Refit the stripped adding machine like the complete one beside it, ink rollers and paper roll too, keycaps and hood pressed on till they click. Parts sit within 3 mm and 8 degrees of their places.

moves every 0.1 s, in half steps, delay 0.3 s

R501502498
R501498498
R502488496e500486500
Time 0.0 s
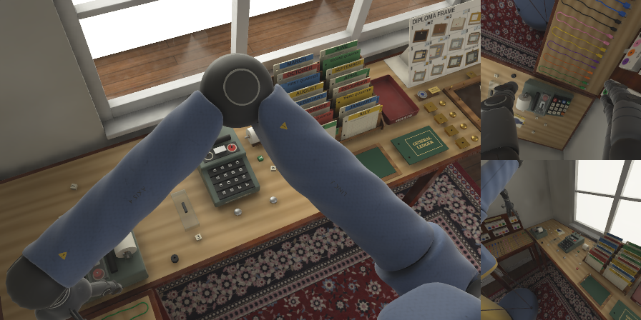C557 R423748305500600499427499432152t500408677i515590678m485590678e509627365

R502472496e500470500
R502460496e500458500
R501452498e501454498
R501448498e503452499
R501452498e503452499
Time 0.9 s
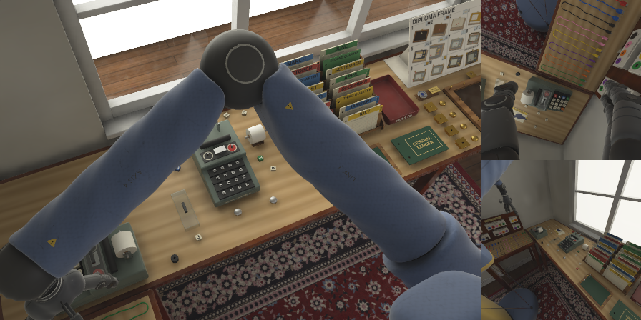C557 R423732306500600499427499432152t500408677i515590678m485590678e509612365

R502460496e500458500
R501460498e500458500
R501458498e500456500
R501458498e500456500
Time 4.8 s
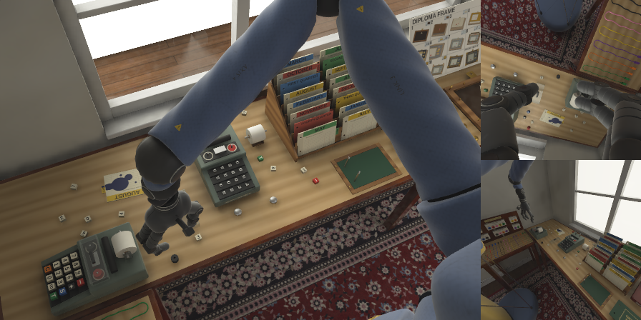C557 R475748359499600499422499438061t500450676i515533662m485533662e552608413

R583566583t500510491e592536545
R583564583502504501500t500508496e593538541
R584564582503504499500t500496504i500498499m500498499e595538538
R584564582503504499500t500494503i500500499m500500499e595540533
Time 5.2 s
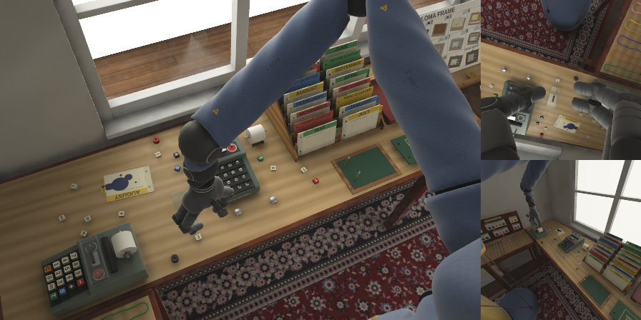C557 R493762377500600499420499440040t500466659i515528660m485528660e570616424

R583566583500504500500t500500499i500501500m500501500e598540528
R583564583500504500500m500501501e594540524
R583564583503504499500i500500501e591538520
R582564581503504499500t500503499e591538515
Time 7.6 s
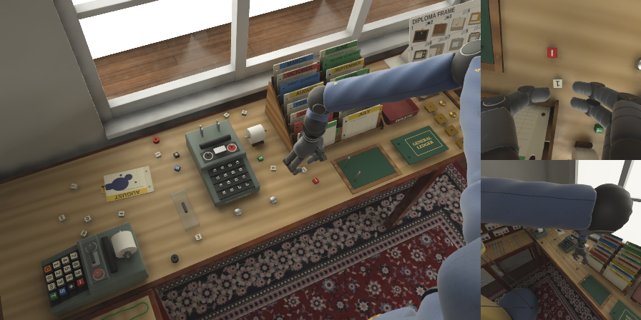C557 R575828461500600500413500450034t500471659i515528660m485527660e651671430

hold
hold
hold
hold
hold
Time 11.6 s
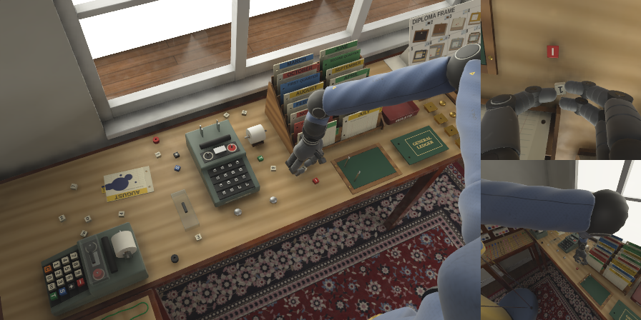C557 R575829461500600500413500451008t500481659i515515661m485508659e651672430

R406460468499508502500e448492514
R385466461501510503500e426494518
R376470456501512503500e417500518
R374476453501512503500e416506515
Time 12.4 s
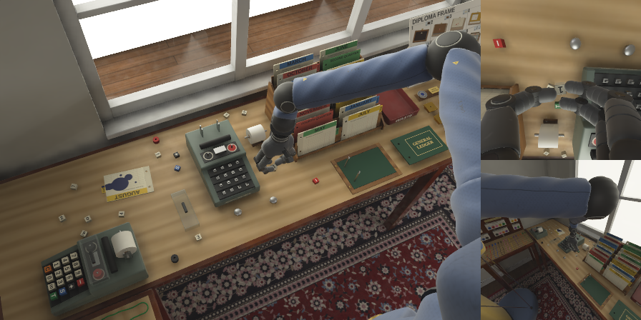C557 R538813449497600501408497462008t500481659i515515661m485508659e628669435

R389502458503510504500e407518497
R407506466501508503500e424518495
R430508475501506503500e440514494
R457510483501504503500e462508496
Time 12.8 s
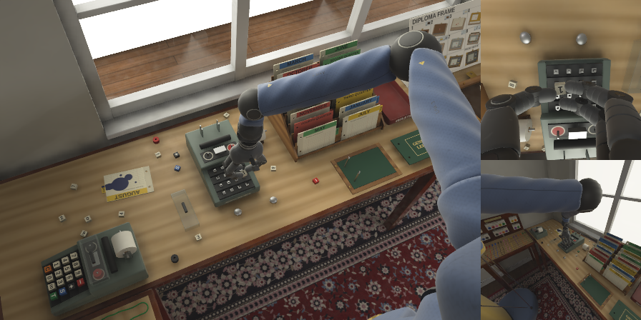C557 R509812439495600503404496471008t500481659i515515661m485508659e606672435

R476504490e481506497
R492502494e494504499
hold
R499500497
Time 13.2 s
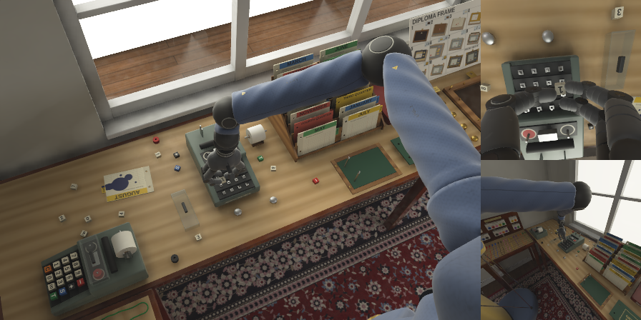C557 R498814436494600503404495474008t500481659i515515661m485508659e596674434

hold
hold
hold
hold
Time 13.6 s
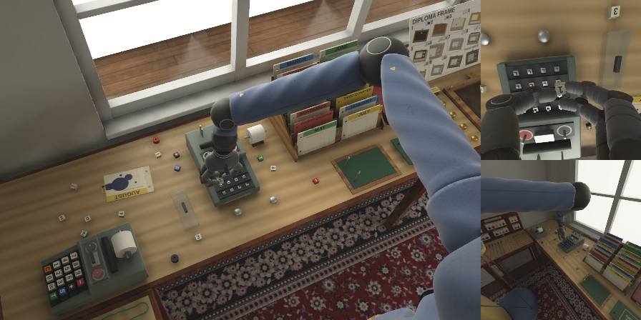C557 R497814436494600503404495474008t500481659i515515661m485508659e596675434

R503504499
R503508499
R504512502
R502516501
R503520499t500504499i500493496
R501520498
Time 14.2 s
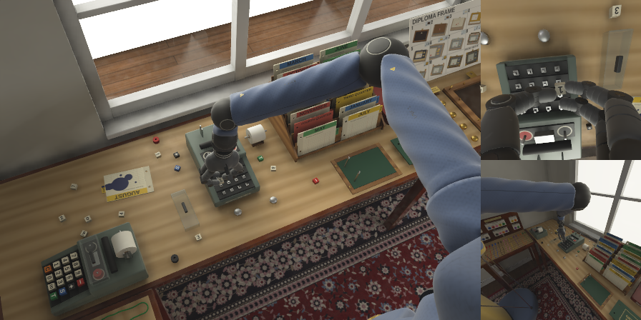C557 R498815436494600503404495474008t500481659i515515661m485508659e596676434

R501516498
R499514497
R499510497
hold
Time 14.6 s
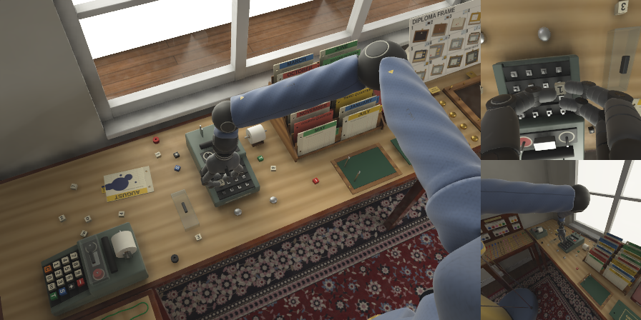C557 R498819436494600503404495474008t500481660i515515661m485508659e596678434

R500502496
hold
hold
hold
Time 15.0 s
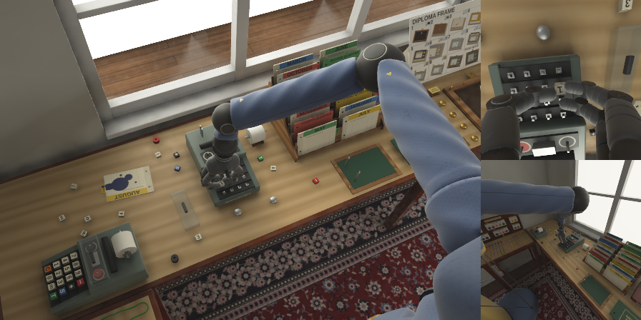C557 R498821437494600503404495474008t500481660i515515661m485508659e596679434

hold
Rt500502499i500497499
Rt500501500i500499500
Rt500498500i500502500m500502500
Rt500497500i500503500m500503500
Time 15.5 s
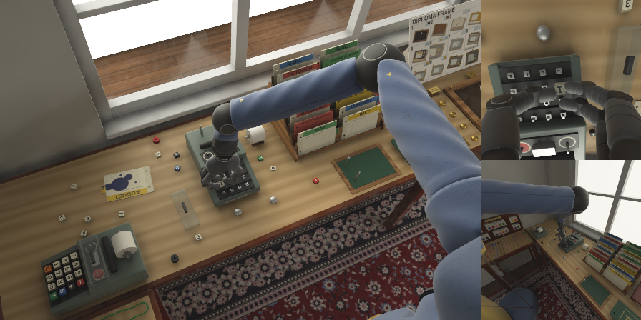C557 R498821436494600503404495474008t500481660i515515661m485508659e596679434

Rt500495500i500505500m500506500
Rt500489500i500512500m500516501
Rt500492499m500516501
Rm500512501
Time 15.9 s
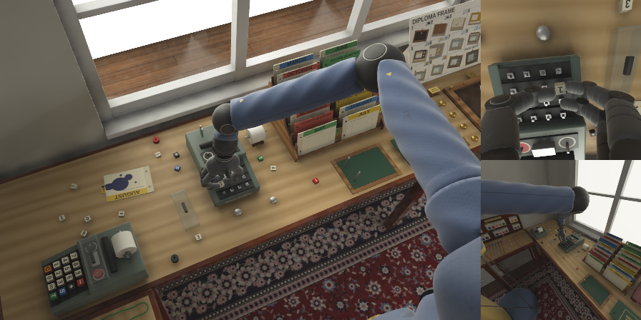C557 R498821436494600503404495474016t500477660i515519661m485513659e596679434

Rt500499499
Ri500501499
Rm500501500
hold
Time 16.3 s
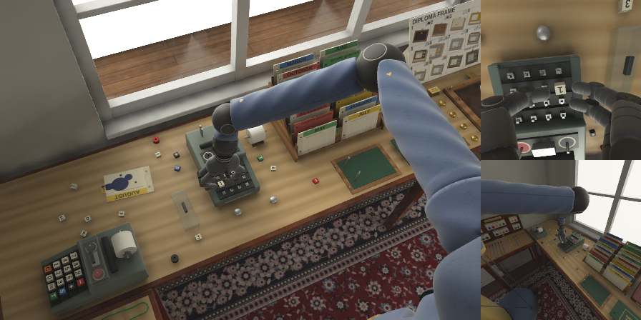C557 R498821436494600503404495474035t500470659i515528661m485527660e596679434

R501494498
R501486498
R505476498500498500500
R516470499500492500500
R535472502500480500500e532468508
R560480506499466497500
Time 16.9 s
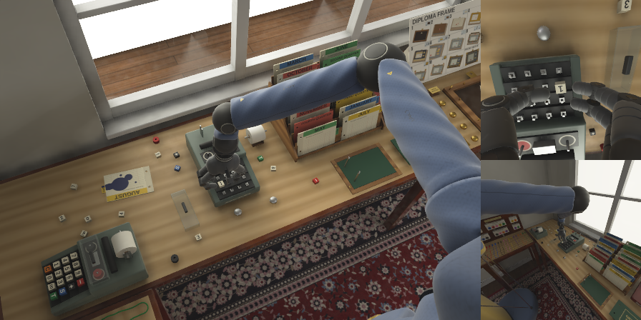C557 R498818436494600503404495473035t500470659i515528660m485527660e597677434

R585490510499452497500
R610502514499438497500
R624510517499430497500e591470502
R631516516499426497500
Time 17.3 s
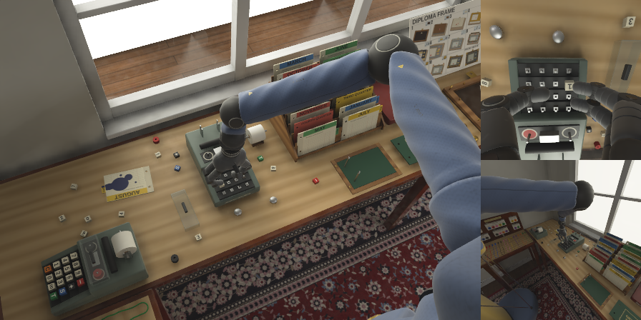C557 R507814438494600502410495456035t500470659i515528660m485528660e607671436

R632520514500424496500
R634524515500422496500
R634526515502422496500e580482489
R633528517502422496500e579482487
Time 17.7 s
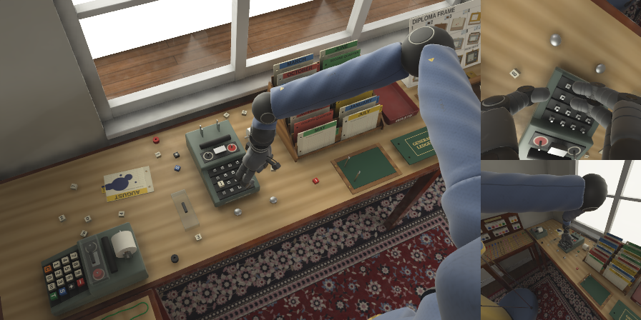C557 R534816441495600499444496418035t500470659i515528660m485528660e627666435

R628530514502424496500e589502481
R624532512503428499500e608532470
R609532511503438499500e606546465
R588528509503450499500e575534471
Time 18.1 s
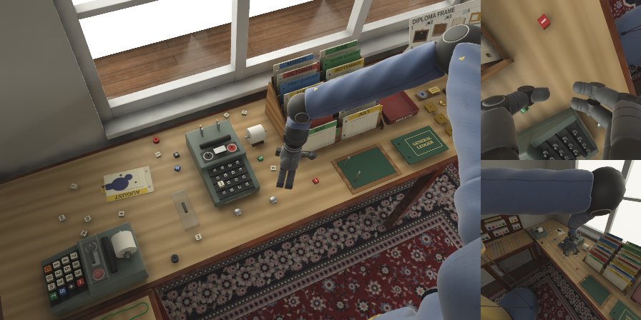C557 R566823445499600498504498400035t500470659i515528660m485528660e646664432

R558524505503466499500
R532518503503480499500
R515510501501490498500
hold
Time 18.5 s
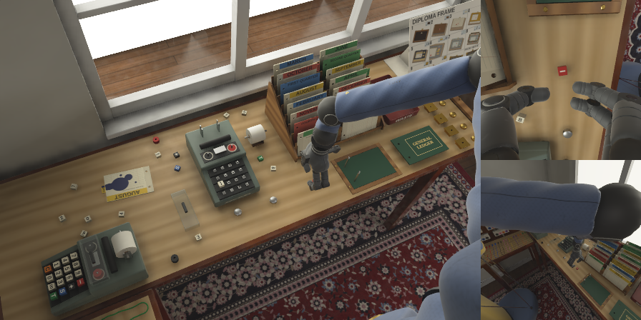C557 R585829448499600499540500409035t500470659i515528660m485528660e662670426

hold
R502500496
hold
hold
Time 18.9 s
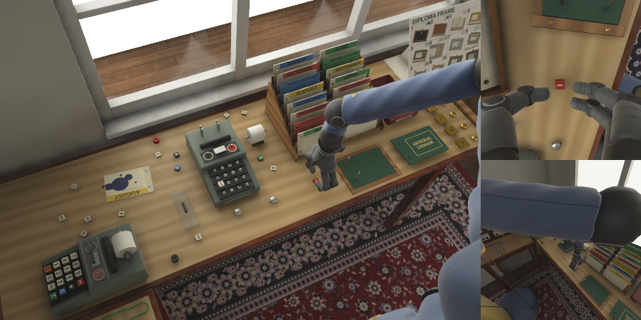C557 R587830448500600500545500410035t500470659i515528660m485528660e663671426

hold
hold
hold
R497514496t500505500i500496500m500496500
R496528495t500506500i500495500m500495500
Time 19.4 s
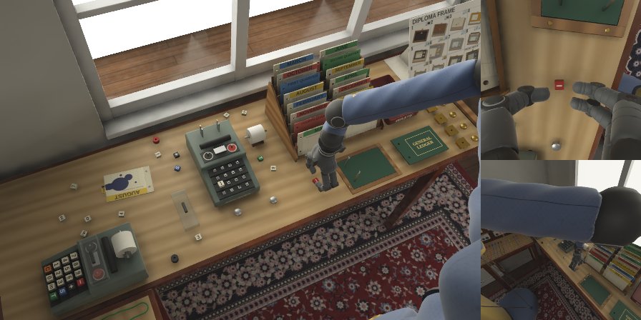C557 R587830448500600500544500410035t500470659i515528660m485528660e663671426

R496530495m500495500
R497524496t500503500i500495500m500495500
R499514497t500502500i500495500m500495500e507518495
Rt500503500i500495500m500495500e513516493
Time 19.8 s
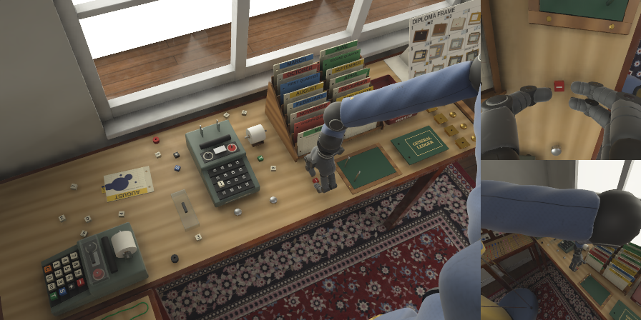C557 R586835448500600500544499410025t500476659i515523660m485523660e661673427

Rt500503500i500495500m500495500
Rt500504499i500495500m500495500
Rt500504499i500495500m500495500
Rt500504500i500495500m500495500
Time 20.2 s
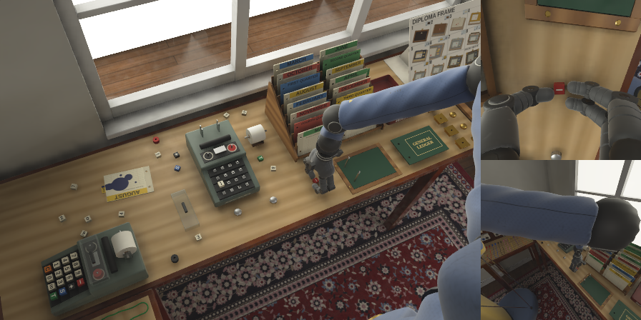C557 R587836448500600500544500410017t500479659i515518660m485517660e662676426

Rt500499500i500500501m500495500
Rm500495500
Rt500501499i500499499m500498500
Rt500503499i500497499m500500499
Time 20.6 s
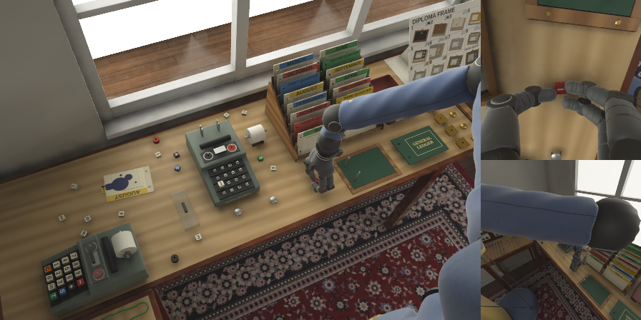C557 R586836448500600500544500410010t500481659i515515661m485511660e662676426

Rt500505498i500496498m500499498
hold
Rt500505498i500495498
Rm500499500
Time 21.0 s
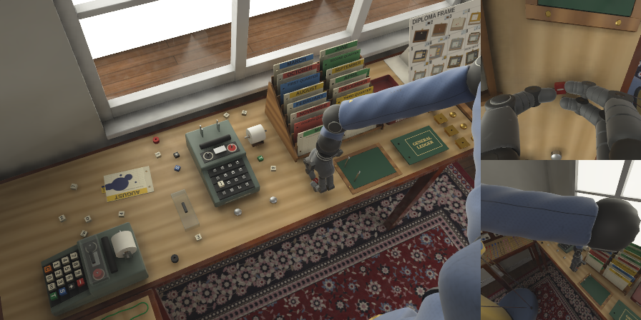C557 R586836448500600500544500410008t500482659i515515661m485508658e662676426

hold
R499490497
R499478497
R498462499500498500500
R495450497500496500500
R482446500500490500500
R465446502500480500500
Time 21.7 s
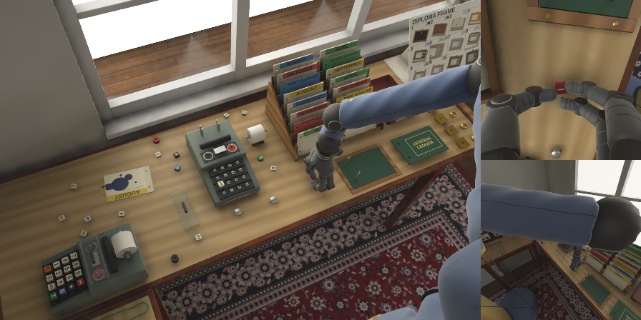C557 R586833448500600500544500410007t500482659i515516661m485508659e664674425

R435450505500464500500
R408456509500452500500e432480528
R386460511500440500500
R374464514501432498500
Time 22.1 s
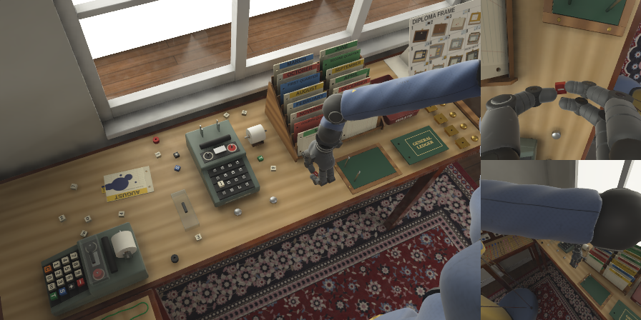C557 R581822448500600500554500416007t500482659i515516661m485508659e662670426

R367468513501428498500
R365472514500428500500
R368478511500428500500e368482520
R371484510500430500500e367478513
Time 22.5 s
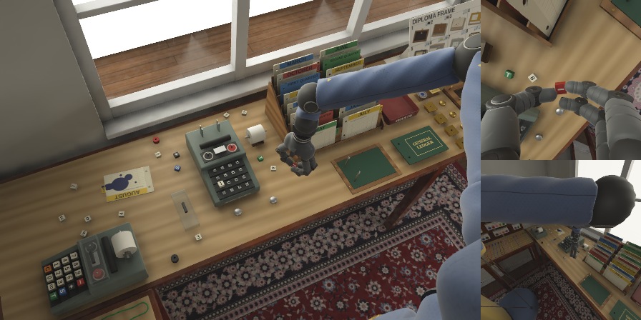C557 R556814451500600500586500448007t500482659i515516661m485508659e640667433

R382488511502436501500e382486507
R402498508502446501500e398496501
R427508505502460501500
R451512504502474501500
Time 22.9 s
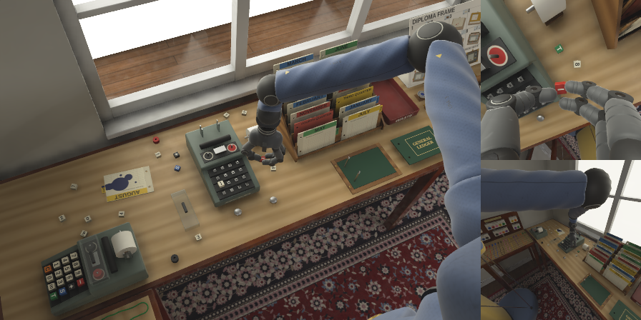C557 R528809455500600499600500498007t500482659i515516661m485508659e613663436

R478520500500486500500
R492516498
hold
hold
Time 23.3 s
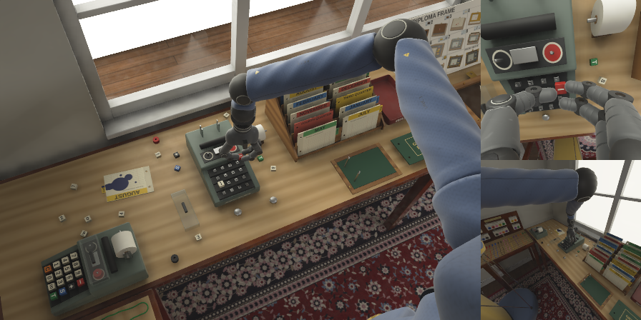C557 R514812456501600500597499526007t500482659i515516661m485508659e600664436

R499500497
hold
hold
hold
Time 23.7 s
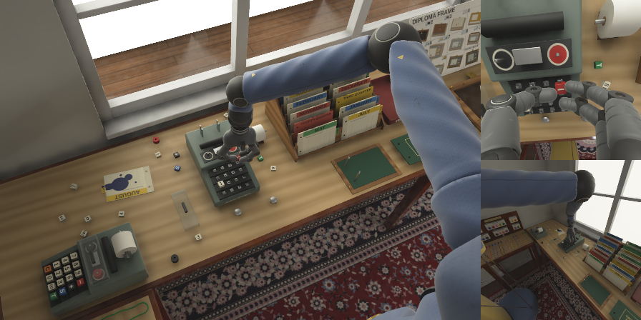C557 R513813456500600500597500526007t500482659i515516661m485508659e599665436

hold
R500502496
R500504496
R499508497500498500500
R499512497
R499514497
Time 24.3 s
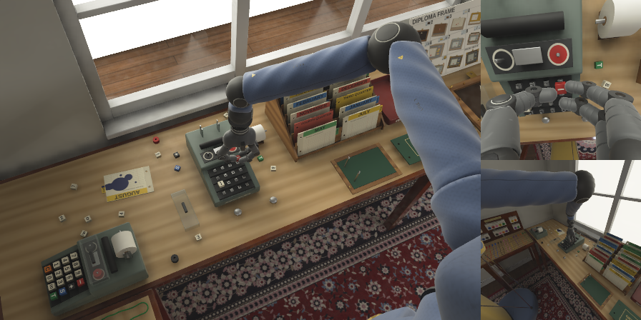C557 R513814456500600500597500526007t500482659i515516661m485508659e599665436

R499514497
R499512497
R500510496
hold
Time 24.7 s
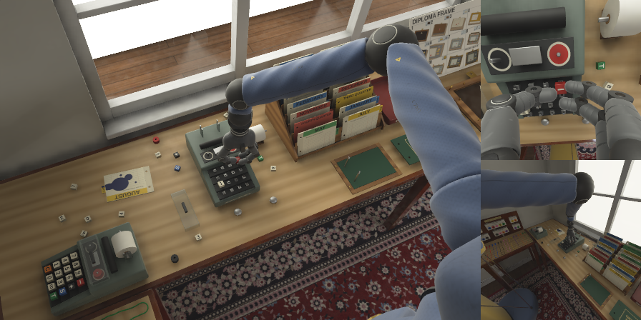C557 R513817456501600499596500527007t500482659i515516661m485508659e598667435

R502504496
hold
hold
R499500497
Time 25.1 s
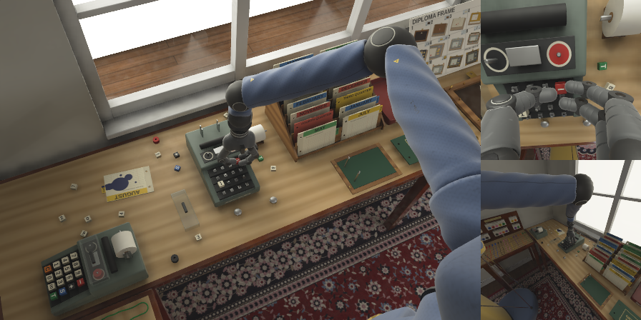C557 R513818456500600500596500526007t500482659i515516661m485508659e598668435

hold
hold
Rt500502499i500496498
Rt500501499i500498499
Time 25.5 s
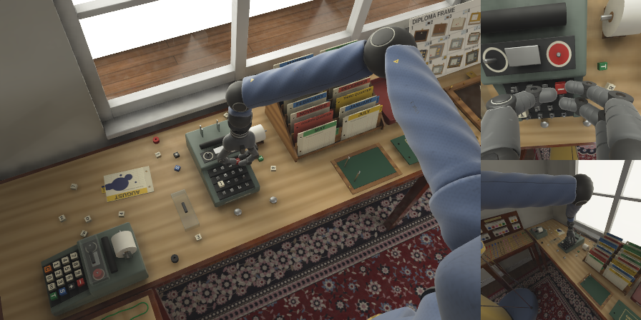C557 R513818456500600500596500526007t500482659i515516661m485508659e598668435

Rt500499500i500501500m500501500
Rt500498500i500502500m500503500
Rt500496500i500504500m500504500
Rt500495500i500505500m500505500
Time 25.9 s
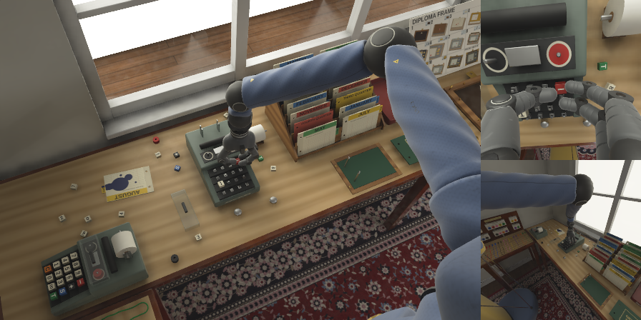C557 R513818456500600500596500526007t500482659i515516661m485508659e598668435

Rt500489500i500511500m500516501
Rt500492500i500509499m500516501
Rm500512501
hold
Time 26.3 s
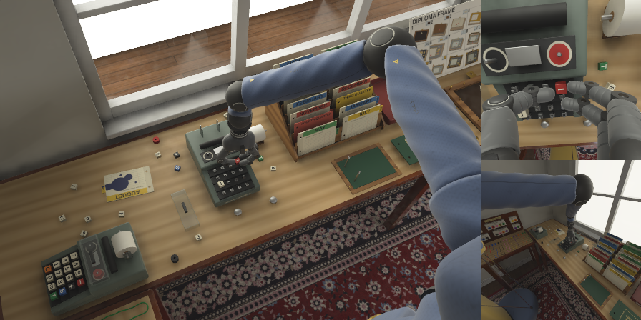C557 R513818456500600500596500526026t500473659i515524661m485519659e598668435

hold
hold
R501498498
R501488498
R499476497
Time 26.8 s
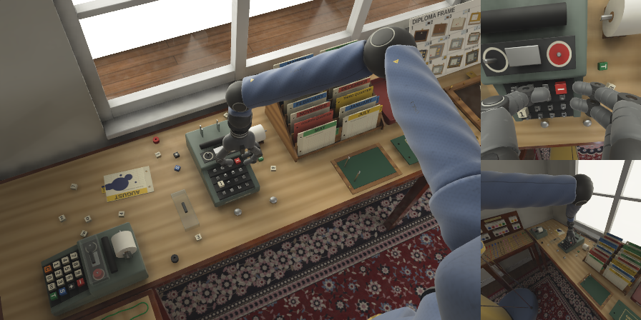C557 R513818456500600500596500526035t500470659i515528660m485527660e598668435

R499458497
R500446496
R499436497
R501436498500500500500
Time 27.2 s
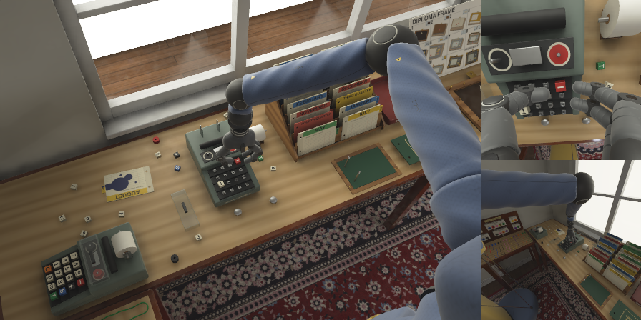C557 R513813456500600500596500526035t500470659i515528660m485527660e600665436

R499436497
R499442497
R499450497e506468501
R501462498
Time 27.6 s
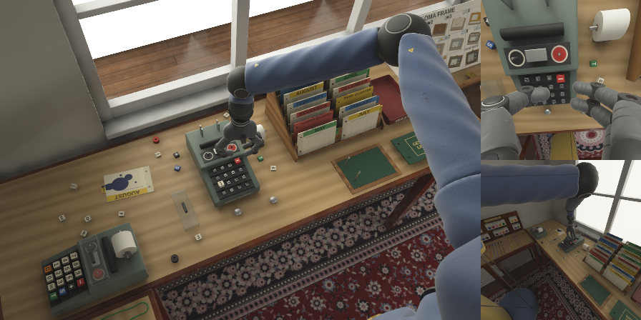C557 R513800456500600500596500526035t500470659i515528660m485527660e604658436

R499474497
R499486497
R501494498
hold
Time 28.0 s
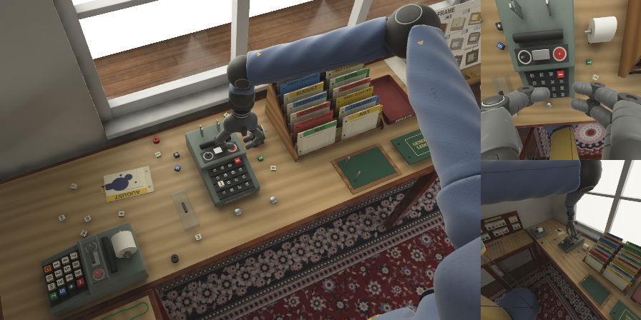C557 R513791456500600500596500526035t500470659i515528660m485527660e606652436

hold
hold
B502499502
B508496510
B516493520
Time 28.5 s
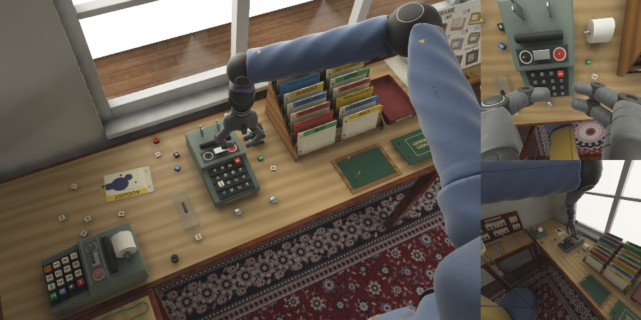C557 R513790456500600500596500526035t500470659i515528660m485527660e606652436

B525489530
B533486539
B539484546
B542483551
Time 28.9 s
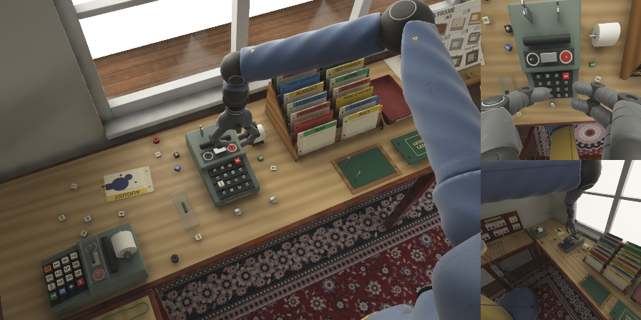C557 R500790458500600500595500532035t500470659i515528660m485527660e593652444

B543482553
B543482553
B542483550
B537484545
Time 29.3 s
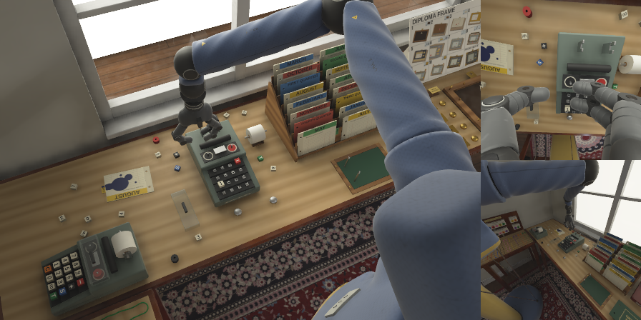C557 R462791462500600499589500545035t500470659i515528660m485527660e556652460

B531487537
B523490528
B515494518
hold
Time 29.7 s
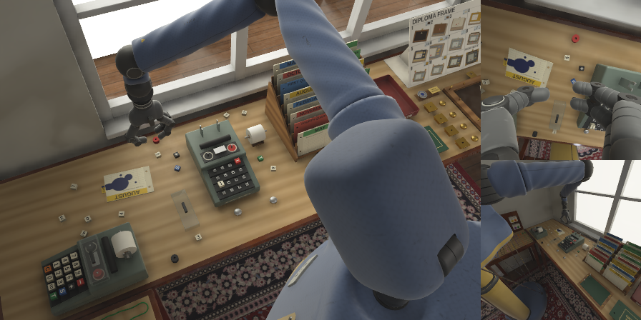C557 R428791460501600500583500556035t500470659i515528660m485527660e522652471

hold
hold
hold
hold
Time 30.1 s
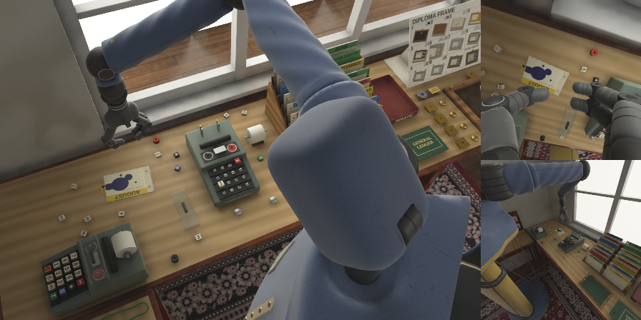C557 R420790459501600500581500559035t500470659i515528660m485527660e514652473

hold
hold
hold
hold
